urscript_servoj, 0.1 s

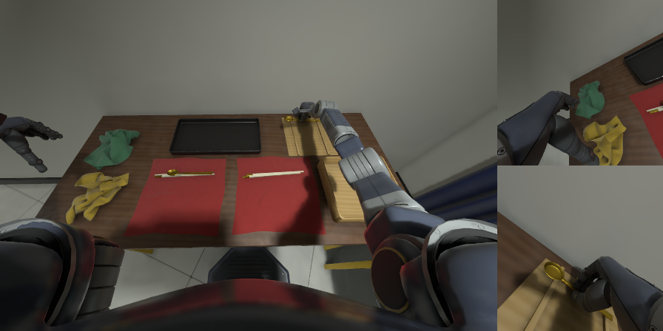R joints 17 64 -47 20 48 -30 -8, 778 -273 23, 19 1 -98, 98 4 19, 3, tips 15 37 124, 21 55 126, 4 55 125, -13 54 122, -28 51 110. L joints 96 70 -52 95 68 -90 1, 382 549 263, 0 0 -100, -96 -30 0, 96, tips 15 12 123, 21 -106 124, 4 -106 125, -13 -107 122, -28 -104 102. Torso joints 597. Base. Head 0 57. Camera 104 2 624, 54 0 -84, 0 -100 0
servoj([0.2903, 1.1124, -0.8127, 0.3538, 0.8314, -0.5289, -0.1327]) # right
rq_move(247) # right
set_thumb([0.015, 0.037, 0.124]) # right
set_index([0.021, 0.055, 0.126]) # right
set_middle([0.004, 0.055, 0.125]) # right
set_ring([-0.013, 0.054, 0.122]) # right
set_little([-0.028, 0.051, 0.110]) # right
servoj([1.6730, 1.2261, -0.9051, 1.6518, 1.1793, -1.5788, 0.0255]) # left
rq_move(0) # left
set_thumb([0.015, 0.012, 0.123]) # left
set_index([0.021, -0.106, 0.124]) # left
set_middle([0.004, -0.106, 0.125]) # left
set_ring([-0.013, -0.107, 0.122]) # left
set_little([-0.028, -0.104, 0.102]) # left
set_torso([0.597])
set_base([0.000, 0.000, 0.0000])
set_head([0.0016, 0.9988])

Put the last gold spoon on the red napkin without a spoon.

servoj([0.3415, 1.0902, -0.8384, 0.4790, 0.7657, -0.5894, -0.0446]) # right
rq_move(255) # right
set_thumb([0.016, 0.050, 0.120]) # right
set_index([0.021, 0.048, 0.123]) # right
set_middle([0.004, 0.051, 0.123]) # right
set_ring([-0.013, 0.052, 0.121]) # right
servoj([1.6752, 1.2257, -0.9041, 1.6533, 1.1805, -1.5794, 0.0247]) # left
